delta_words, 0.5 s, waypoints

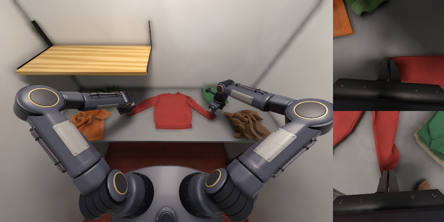R 316 609 462, 1 100 1, 70 -2 71, 2. L -287 639 494, -27 90 34, 78 0 62, 4. Base. Head 0 52. Camera 1469, 0 79 61, 100 0 0

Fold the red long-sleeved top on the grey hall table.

R left 20 up 35 near 5 tipaway 3 ccw 1 tipright 3 close 2 L near 1 tipaway 0 close 4 B500500500 E501499
